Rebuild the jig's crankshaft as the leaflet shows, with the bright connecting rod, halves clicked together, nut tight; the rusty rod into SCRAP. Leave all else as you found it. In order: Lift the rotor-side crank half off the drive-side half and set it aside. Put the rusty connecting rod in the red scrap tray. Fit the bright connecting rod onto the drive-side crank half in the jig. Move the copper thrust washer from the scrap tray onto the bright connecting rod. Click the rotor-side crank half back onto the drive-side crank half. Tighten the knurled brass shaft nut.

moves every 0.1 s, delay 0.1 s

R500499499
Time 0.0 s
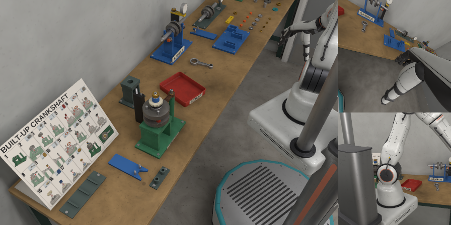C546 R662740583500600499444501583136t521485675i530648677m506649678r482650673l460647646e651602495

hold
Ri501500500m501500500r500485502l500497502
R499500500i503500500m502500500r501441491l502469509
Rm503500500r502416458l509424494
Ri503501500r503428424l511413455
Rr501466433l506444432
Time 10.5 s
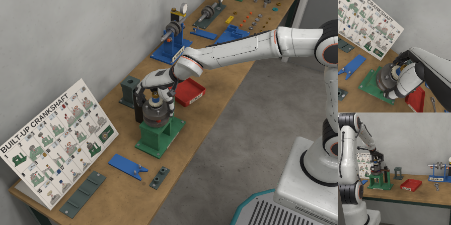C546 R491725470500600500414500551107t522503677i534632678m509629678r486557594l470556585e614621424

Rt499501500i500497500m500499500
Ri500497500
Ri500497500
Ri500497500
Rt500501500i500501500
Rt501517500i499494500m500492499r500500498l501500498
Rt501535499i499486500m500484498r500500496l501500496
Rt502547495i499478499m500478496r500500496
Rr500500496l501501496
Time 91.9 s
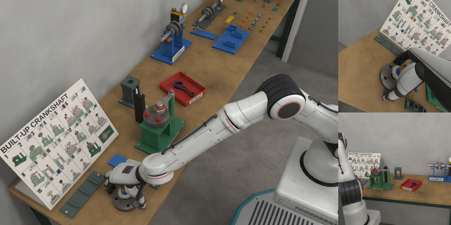C546 R464772398500600500414500550120t521495677i533637678m509637678r486557594l469556585e579647400

Rt500506500i500497500m500495500
Rt500506500i500496500m500495500
Rt500505500m500495500
Rt500505500i501497500m500495500
Rt500500501i501496500m500495500
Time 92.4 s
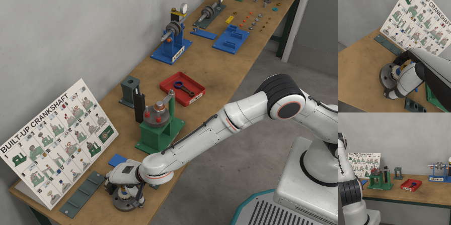C546 R464772398500600500414500550104t521504676i533630678m509629678r486557594l469556585e579647400

Rm501500500
Ri500496500
Rt500499500i500501500m500499500
Rt501516500i499494500m499491499r500500497l501500498
Rt502533498i498485500m499483498r500500496l501500496
Rt502546495i498478499m499477496r500500496
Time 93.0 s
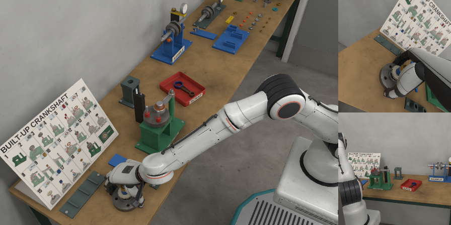C546 R464772398500600500414500550100t521505677i534626678m509626678r486557593l470556584e579647400

Rt502544496m500478497r500500496l501501496
Rt503545495i499476499m500475497r500500496l501501496
Rr500500496
Rr499501496l500501497
Ri498477499m499476496r499501496l500501497
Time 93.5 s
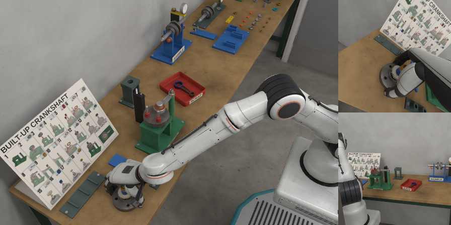C546 R464772398500600500413500550098t521506677i534625678m509625678r486557586l470557578e579647400

R500499498
R501494499t502545494r500501496l500501497
R501488499
R500479499
R499468499i498478499m500477496r500502498l500501499
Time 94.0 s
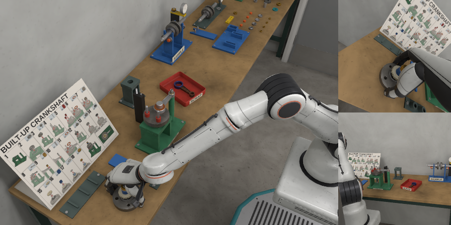C546 R464771398501600500414501550098t521506677i534625678m508625678r486558581l469559573e579647400

R501456502
R503444506
R505440512t502546495r499502499
R507444517
R510450523
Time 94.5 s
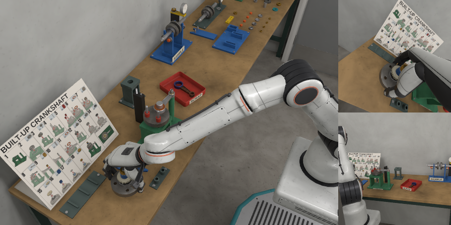C546 R466747403500600500414500550098t522506677i534625678m509625678r486561579l469560573e588637403

R511452527
R513457532
R514462537
R516466540
R516469540
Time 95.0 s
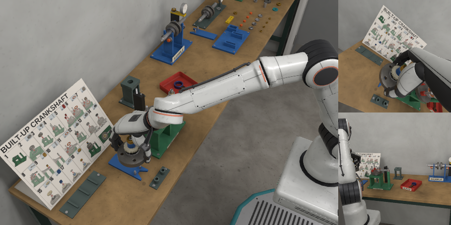C546 R472727420500600500414500550098t521506677i534625678m509625678r485561579l469560572e601627410

R517470542
R517471542
R517470542
R516471541
R516470542
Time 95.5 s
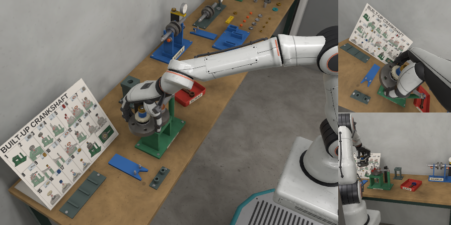C546 R481714443500600500414500550098t522506677i534625678m509625678r485561579l469560572e612622417

R517471541
R517477539
R515485537
R511501528
R508514519
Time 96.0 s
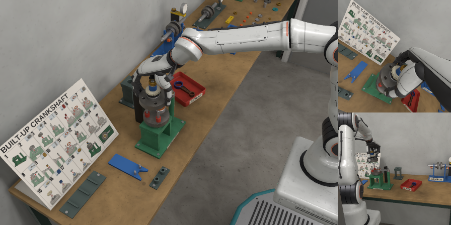C546 R490705466500600500414500550098t521506677i534625678m509625678r485561579l469560572e619619421

R505520508
R502516503
R500505498
R500498498
hold
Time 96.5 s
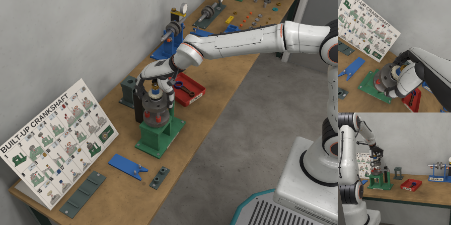C546 R491714470500600500414501550098t521506677i534625678m509625678r485561579l469560572e617620423

R501494498
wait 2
R501494498
hold
R501494497
hold
R500494498
hold
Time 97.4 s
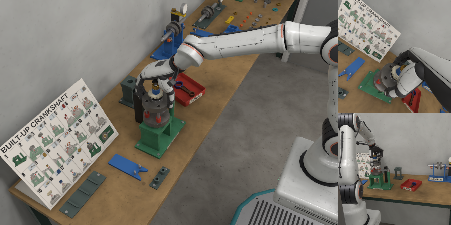C546 R491714469500600500414500550098t521506677i534625678m509625678r485561579l469560572e618620423

R500495499
R500499499
R500501500
R501502499500500499500
R501502499
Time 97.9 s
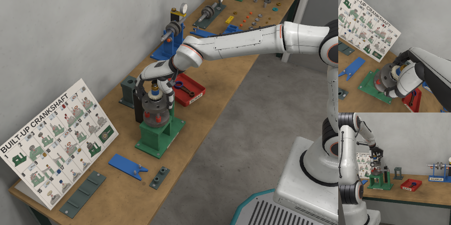C546 R491716470501600500414501550098t521506677i534625678m509625678r485561579l469560572e617620424

R500504498
R500505498
R500505498
R501502498
hold
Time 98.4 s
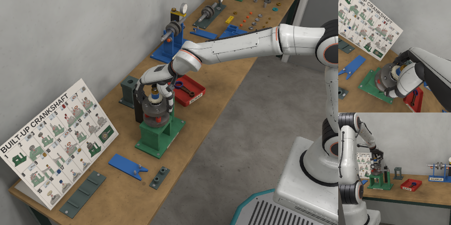C546 R491721470502600500414501550098t521506677i534625678m509625678r485561579l469560572e615621424

hold
hold
hold
R501499498
R501503498
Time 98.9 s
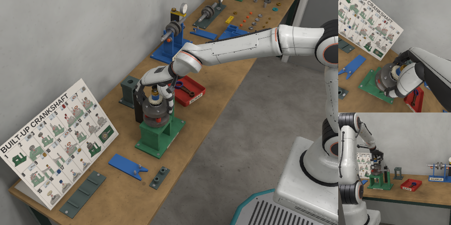C546 R491722470501600500414501550098t521506677i534625678m509625678r485561579l469560572e615621424

R501506498
R500506499
R501507499
R501511498500500499500
R501516498
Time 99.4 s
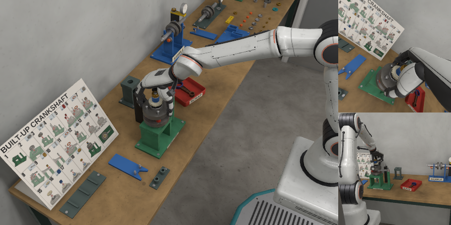C546 R491725470500600500414500550098t521506677i533625678m509625678r485561579l469560572e614621425

R501519498
R502520498
R502518498
R503512498
R503506498
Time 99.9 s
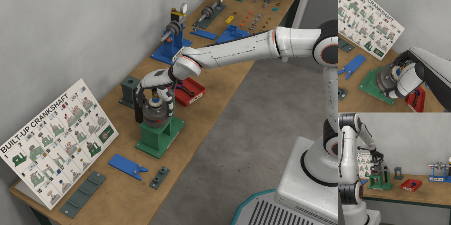C546 R491725470501600500414501550098t521504677i533623678m508623677r485561579l469560572e613622425

R503499498
R503493498
R502490498
R501488498
R501488498
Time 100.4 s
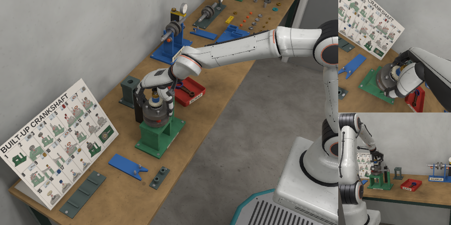C546 R491725470501600500414501550098t521506677i534625678m509625678r485561579l469560572e614622424

hold
hold
R500494499t502535498i499483500m500483498
Rt500512500i500494500m500494499
Rt500499500i500501500m500501500
R501494498i500501500m500501500
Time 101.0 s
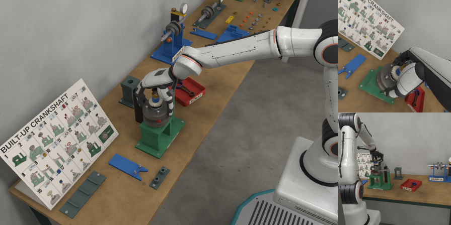C546 R491725470501600500413501550099t522505677i534625678m509625678r485561579l469560572e614621424

Rt500499500i500503500m500503500
Rt500499500i500503500m500503500
Rt500496500i500506500m500507500r500499502l500499502
Rt500496500l500500504
Ri500504500r500497508l500498505
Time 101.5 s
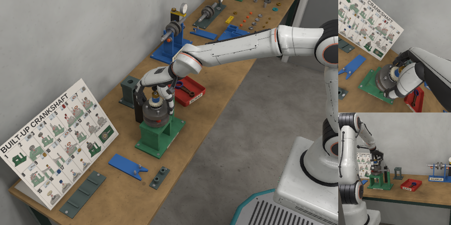C546 R491723470501600500414501550106t521502677i534629678m509629678r486561580l469560573e614621424

Rt500500499r500498505l501497508
R501499498t500501500r501496506
R501493498r500499507l501500504
R500486498l501500502
R500484498500497500500r500501505l501500502
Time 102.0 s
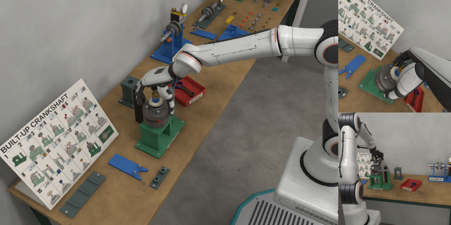C546 R491722470502600500414501550112t521500677i534633678m509633678r486556589l469556582e614621424

R500487498500494500500t500502500i500499500m500498500l501499502
R501491499500493500500t500503500i500497500m500495500r500500501
R501493499500492500500t500503500
R501494499500492500500t500503500i500497500m500495500
R501494499500492500500t500503500i500497500m500495500
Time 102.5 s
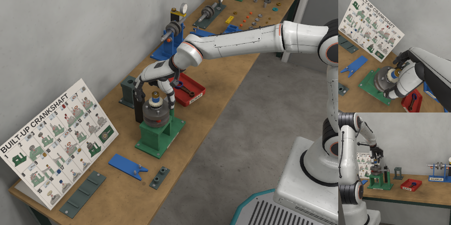C546 R491716469502600500409501541106t521503677i534630678m509629678r486557594l470556584e616620424

R501494498500492500500t500503500i500497500m500495500
R500493498500492501500t500503500i500496500m500495500
R500494498499492501500t500503500m500495500
R501494499499492500500t500503500i500496500m500495500
R501494498500492500500t500503500i500496500m500495500
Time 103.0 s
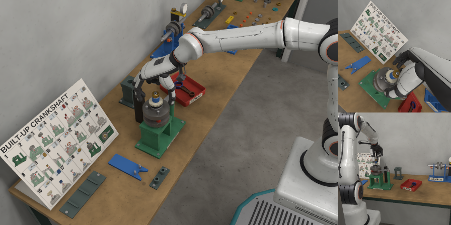C546 R491713469501600501404501527096t521507677i534626678m509622678r486557594l470556584e617620425

R501494498500492500500t500503500i500496500m500495500
R500494499500492500500t500503500i500496500m500495500
R500494499500492500500t500503500i500496500m500495500
R501494498500492501500t500504500i500496500m500495500
R501494498499492501500i500496500m500495500
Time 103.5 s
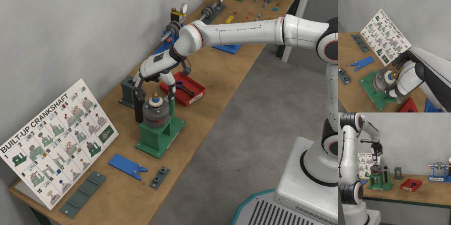C546 R491709470501600501401501511085t521511677i534620678m509614678r486557594l470556584e617621427

R501494498499492500500t500504500i500495500m500494500
R500495498500492500500t500504500i500495500m500494500
R500495498500493500500t500504500i500495500m500494500
R501495498500494500500t500504500i500495500m500494500
R501497499500496500500t500505500i500495500m500494500
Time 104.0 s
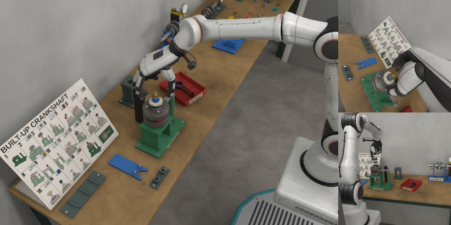C546 R491706469500600501400500496071t521517677i534613678m508605678r486557594l470556584e616621429

Rt500505500i500494500m500494500
Rt500505500i500494500m500494500
Rt500505500i500494500m500494500
Rt500505500i500494500m501494500
Rt500506500i500494500m501494500
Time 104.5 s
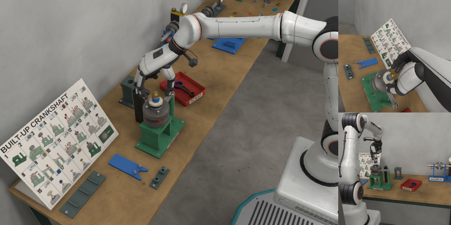C546 R491706469500600501400501493055t522524677i534604678m508596678r486557594l470556584e615622429

Rt500506500i500494500m500494500
Rt500506500i500494500m500494500
Rt500506500i500494500m500494500
Rt500506500i500494500m500494500
Rt500506500i500494500m500499500
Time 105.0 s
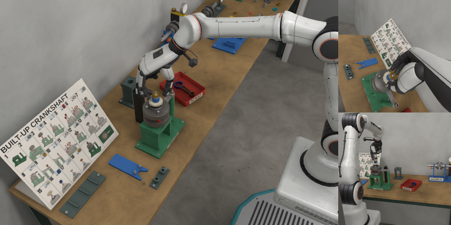C546 R491706469500600501400501493037t522532677i534594678m509587679r486557594l470556584e615622429

Rt500506500i500494500m500500499
Rt500507500i500494500
Rt500507500i500493500
Rt499506499i500493499
Rt499506499i500498499
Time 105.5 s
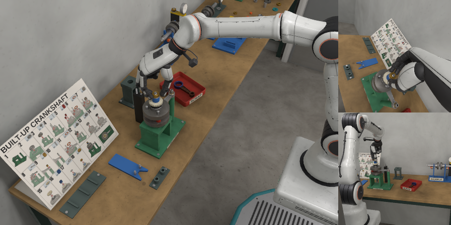C546 R491706469500600501400501493023t522542677i534585679m509587678r486557594l470556584e615622429

Rt500506499i499496499m500496499
Rt501515496i498492497m499492497r500501497l500500497
Rt502523493i497487496m499488495r500500496l501500496
R501500499t502518494i498489496m499490495r500500496
Rt502517495i498490497m500491496r500500496l501501496
Rr500500496
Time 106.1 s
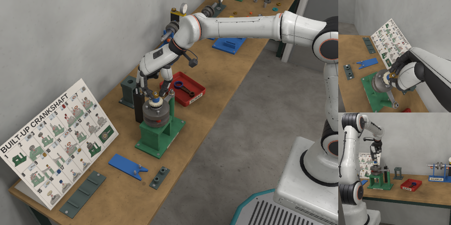C546 R491706469501600500400501493018t521545677i534583678m509586678r486557590l470556581e615622429

Rt502519494i498489496m500490496r500500496l501501497
Rt502517495i498490497m499491497r500501496l500501497
R500500499500502500500t502521494i498489496m499490496r500501496l500501497
R500500499500505500500t502523493i497488496m499488495r500501496l500501497
R501500499500509500500t502517495i498491497m500492496r499501496l500501497
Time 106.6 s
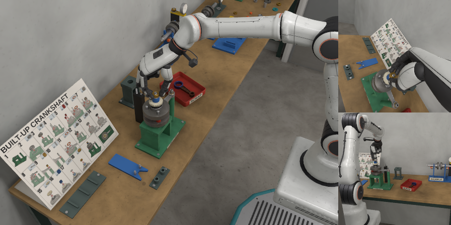C546 R491706469500600500400500494018t522545676i534583678m509586678r486558584l470558576e615621429

R501500498501513500500t502519494i498490496m500491496
R501500498501516500500t503522493i498488496m500489495r499502498l500501498
R501500499501518500500t504523493m499488495
R501500499501519500500m499487495r500502499
R501500499501518499500t505524492m499487494r500502499
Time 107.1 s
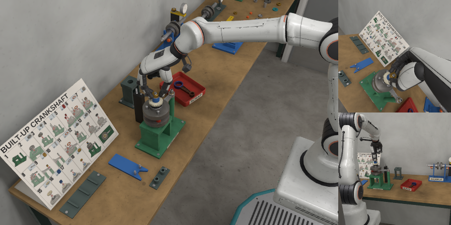C546 R491706469500600500402500519017t520546676i535582678m509586678r486559580l469559572e618620426

R501500499500518499500
R501500499500519500500
R501500499501519500500t506523493i496488496
R501500498501519499500
R501500498501519499500
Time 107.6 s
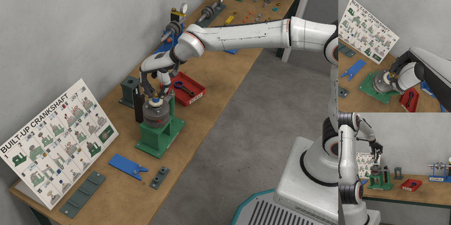C546 R491706469500600500414500551017t519546676i535582678m509586678r486561579l469559572e619619423

R501500499501519499500
R501500499501518499500t508523492m499486494
R501500499500518500500
R501500499500515500500
R502500499501511499500
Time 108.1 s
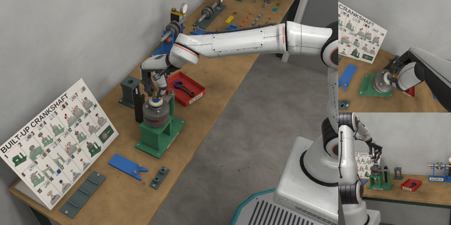C546 R491706469500600500435500576016t520546676i534582678m509587678r486561579l469559572e616620421

R502500499501507499500
R502500499500504499500
hold
hold
Rt506517495i498491497m500489496
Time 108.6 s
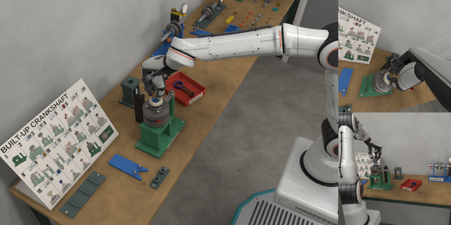C546 R491706469500600501444500583017t520546676i534582678m509587678r486561579l469559572e614621421

Rt502506499i499497499m500496499
Rt500499500i500501500m500501500
Rt500499500i500501500
Rt500498500i500502500m500502500
Rt500498500i499502500m500502500
Rt500495500i499506500m500505500r500499502l500499502
Rt501489500i500515499m500510500
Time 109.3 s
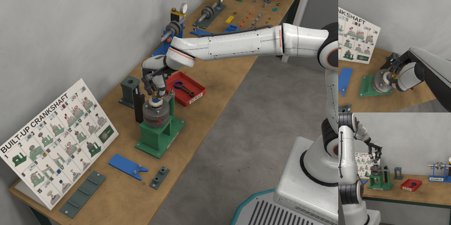C546 R491706470500600501445500583024t520543676i534586679m509590678r486561579l469559572e614621421

Rt501491500i499517498r500497509l501497507
Rt501495500i500510499r500498506l501498505
R500500498t501499500i500501500l501498508
Rr500500503
R500499498t501497500i500501500m500503499l501499505
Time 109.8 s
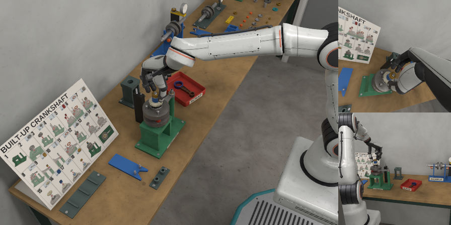C546 R491706469501600500445500583045t521534676i534601678m509599678r486558587l469556580e614621421

R501493498t500491500i500508500m500509499r500500503
R501485498t500486500i500513500m500514499r500500503
R503475497500499500500t500483500i500516500m500517500r500500503l500500501
R507470495500498500500t500482500i500517500m500517500r500500503
R518471492500496500500t500482500i500518500m500517500r500499502
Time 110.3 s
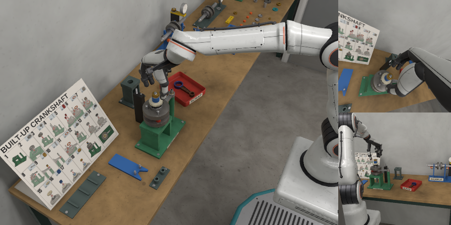C546 R492698469500600500444500583076t521518676i534615678m509616678r486558592l470555584e615620420

R528477489500494500500t500486500i500514500m500514500
R536484486500492500500m500508500
R540489484500491499500
R540491484500491499500
R537492485499492499500
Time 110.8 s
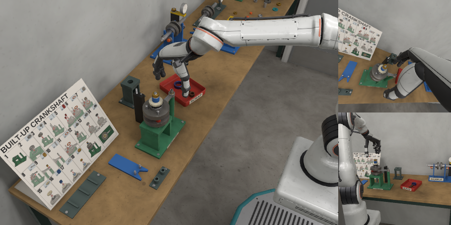C546 R509688463500600501433499575109t521501676i534632678m509632678r486557594l469555585e634615416

R528494488499494499500
R518497492499496499500
R509499495
R503500497500499499500
hold
